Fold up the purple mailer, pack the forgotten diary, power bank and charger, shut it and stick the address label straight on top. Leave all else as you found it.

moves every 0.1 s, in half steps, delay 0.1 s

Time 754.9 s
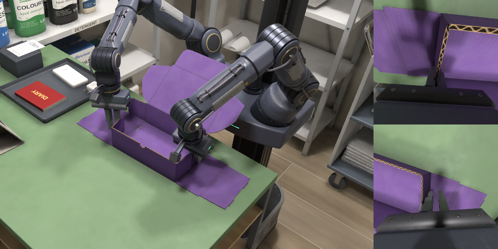C539 R461713503510599490404512523012e467637585 L524718479521593530418500557003e570629501

R552500453506536494500
R533500443506536494500
R525498452504534493500
R535494507498520487500
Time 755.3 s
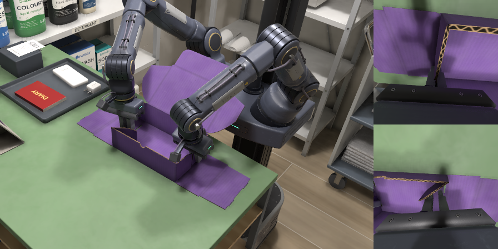C539 R471713494512599492414514549013e472637575 L524718479521593530418500557003e570629501

R540492562489506483500
R508492588481500476500
R473496590479500471500e458498618
R452500586478500468500e454516612
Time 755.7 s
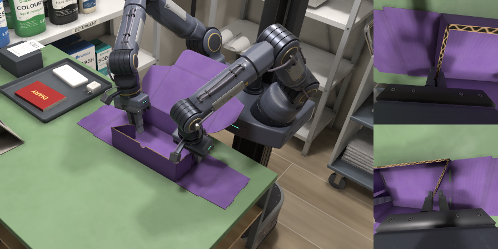C539 R477712502523596484422528555013e470633587 L524718479521593530418500557003e570629501

R444500584478498468500e460524605
R444500579478498468500
R446502580478500468500
R457502581478500470500
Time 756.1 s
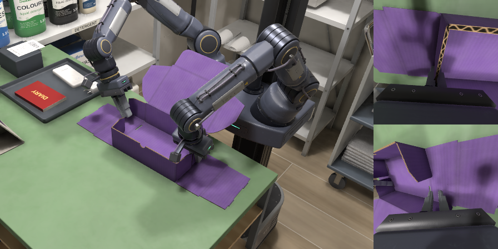C539 R466712520545584469431554548013e461637609 L524718479521593530418500557003e570629501

R476502583481500472500
R521502575485500476500
R561504555489498483500
R573504498 L501514503
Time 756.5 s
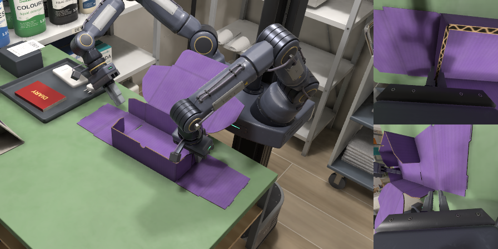C539 R462713538560567457445574539013e460643627 L524718479521593530418500557003e570629501

R560502451504500502500e496498473
R519500435512500516500
R483500439518500526500
R477498440520500531500
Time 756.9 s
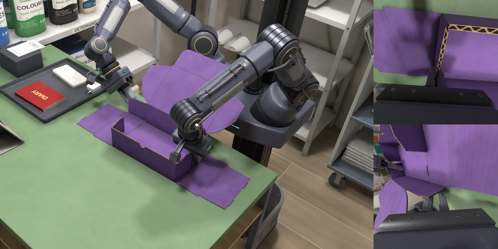C539 R472713532560569459444572540013e460641624 L524718479521593530418500557003e570629501

R493498437522500532500
R512498436521500534500
R527498442521502534500
R542498450522502532500
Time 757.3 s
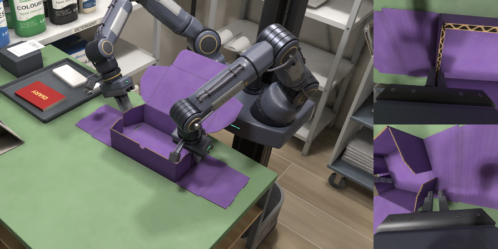C539 R470713520544584470431553548013e463635607 L524718479520593530418500557003e570629501

R556498462522500532500
R571498481522500532500
R573498498519500528500
R550498504511500517500
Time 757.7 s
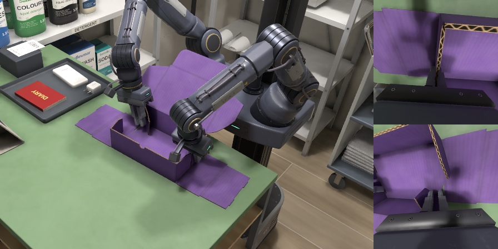C539 R481713510520597487420524556012e472628592 L524718479520593530418500557003e570629501

R516500504
hold
R499500502500500500500
R502498501500500500540
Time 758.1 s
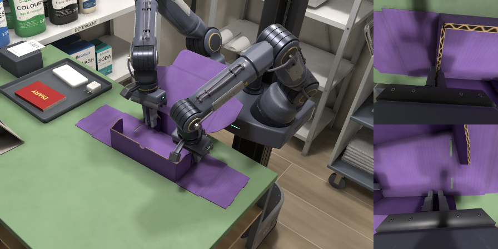C539 R487713511512599492419515557013e477626588 L524718479520593530418500557003e570629501

R493482476500498500540
R479458441498494499540
R467432444498494499540e494518469
R459416476502498501534
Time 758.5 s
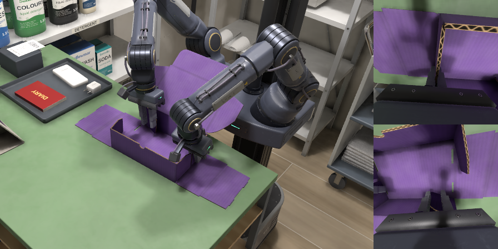C539 R485709505512599492418515555032e476627585 L524718479520593530418500557003e570629501

R439428508503500504500
R421450528503500504500
R408478544503500504500
R405494551502500505500
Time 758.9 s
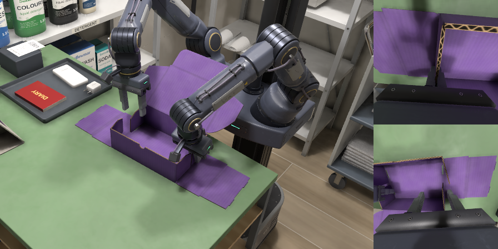C539 R472695504511599493417513555065e476627586 L524718479520593530418500557003e570629501

R408512553503500506500
R412526551e475516525
R421548546e470522522
R433566541501502503500e470524518
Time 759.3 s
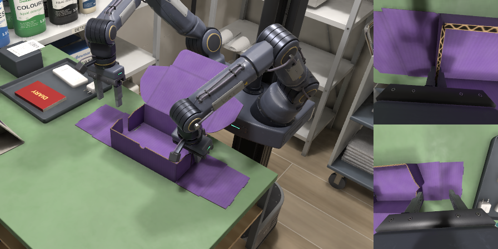C539 R452696516508600495417510555066e472629592 L524718479520593530418500557003e570629501

R451578533
R470580522
R484568512
R495554504
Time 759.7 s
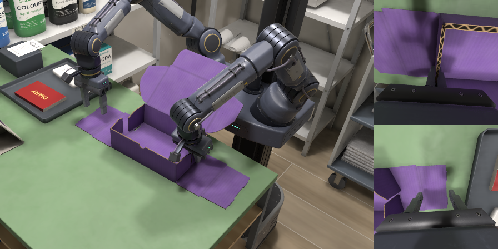C539 R440712523507600495417509555066e466634595 L524718479520593530418500557003e570629501

R503530499
R508512498
R515508492
R525506486
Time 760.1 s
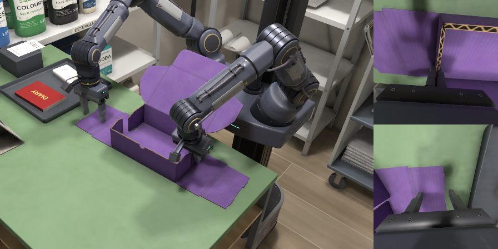C539 R439719523506600495417508555066e465636594 L524718479520593530418500557003e570629501

R528506486
hold
R515496492
R513484493
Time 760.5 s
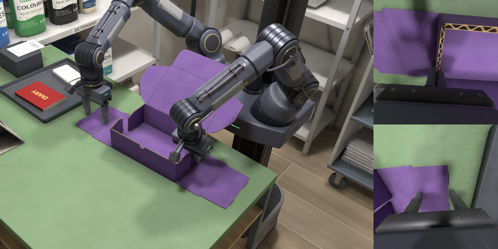C539 R441719522505600497417506556068e465635593 L524718479520593530418500557003e570629501

R510472494497500494500
R514464491
R521458486493498492500
R527454483490498488500
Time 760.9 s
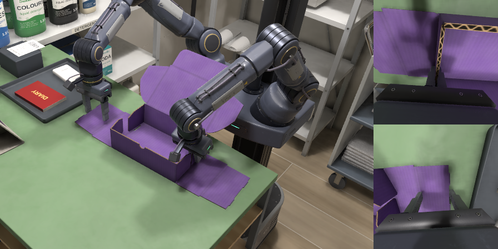C539 R442715522507600496417508556068e466634594 L524718479520593530418500557003e570629501

R534452479490500485500 L504514505504500497500
R541454474489500483500
R547462471486498479500
R547474471485498476500
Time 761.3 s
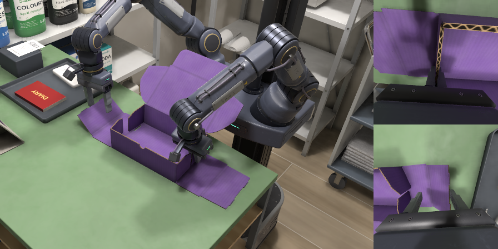C539 R446705519514598490418518555069e467632596 L524718479521593530418500557003e570629501

R531494480483500473500e479524514
R505518498482500470500e466538525
R488536510480498469500
R491542509478498468500
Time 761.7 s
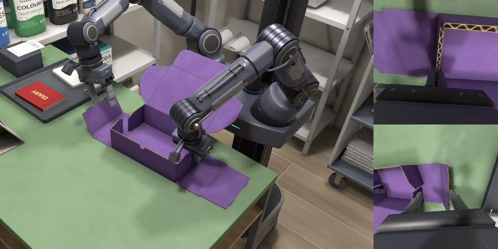C539 R449701517529594480422535552068e465635599 L524718479520593530418500557003e570629501

R499546502478498465500
R508548498479498466500 L503514504
R514538496483498473507
hold
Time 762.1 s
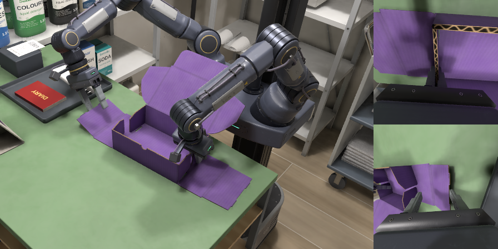C539 R443708520543585471429552547069e457644604 L524718479522593529418501558003e570629501

hold
hold
hold
hold
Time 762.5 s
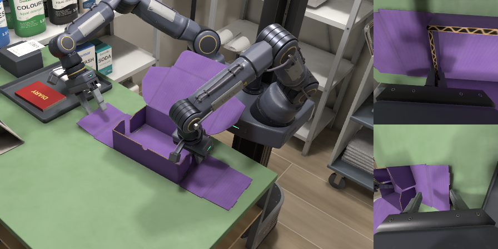C539 R443711521548581467432558545070e456647605 L524718479522593529419502558004e570629501

R517498493504500502500
R511496497511500513500
R504494500516498522500
R497494505518498526500
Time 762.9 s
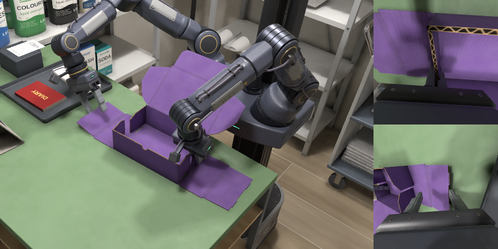C539 R443711521542587472428550548067e457644603 L524718478522593529419502558004e570629501

R492500507520500526500
R492506507517500527500
R494510506517500527500
R495512504517500527500
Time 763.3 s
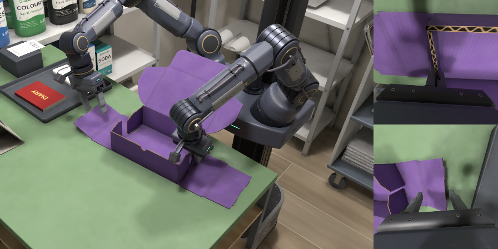C539 R441712522526595483421531552066e462638599 L524718479521593529418500557003e570629501

R499518502516500525500
R502524501512500520500
R503530499506500510500
R504532497
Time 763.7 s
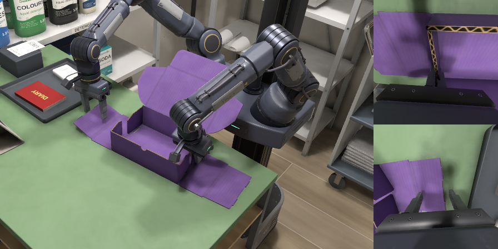C539 R441717522508600495417509555066e466635595 L524718479521593529418500557003e570629501

R506522497
R511508497
R519508490e496506495
R529506484e498506492
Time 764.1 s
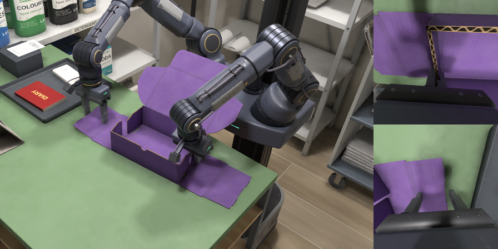C539 R441719522506600496417507555068e465635593 L524718479521593529418500557003e570629501

R528506486e499506493
R518504492
R512494495
R509482496
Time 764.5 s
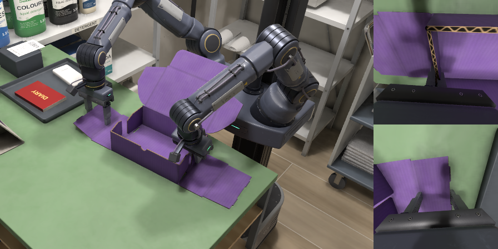C539 R444719520506600496417507555068e466635592 L524718479521593529418500557003e570629501

R510470494
R513464493496500495500
R516458491493500492500
R519456490492500489500
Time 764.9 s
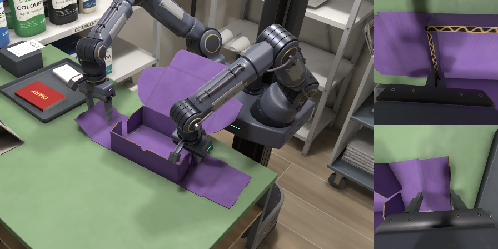C539 R446713519509599494417511555067e467634593 L524718479521593529418500557003e570629501

R526454485491500486500
R530458482491500484500
R534464479489500483500
R531476480488500480500
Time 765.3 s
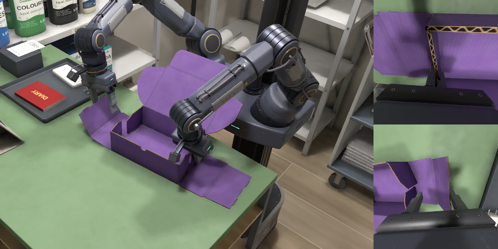C539 R450705516518598488418521554067e468632595 L524718479521593529418500557003e570629501

R510494494485500476500
R485514510484500475500
R474524518482500474500
R477528517484500475500
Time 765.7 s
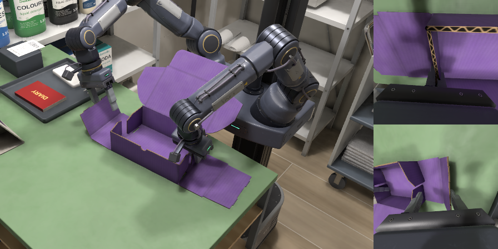C539 R451704515535591477424542550067e464636598 L524718479521593529418500557003e570629501

R481534515484500475500
R487534511484500475500e464554521
R493522505490500485500e475538514
hold
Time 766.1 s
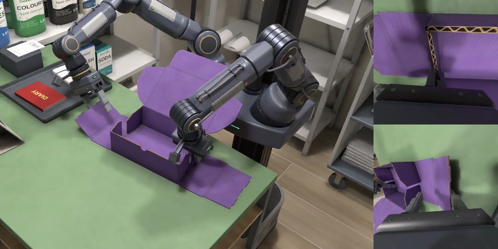C539 R447711518551579467434561544066e457645603 L524718479521593529418500557003e570629501

R503498499500502500500
hold
R502498501500500500460
R502500501500500500460
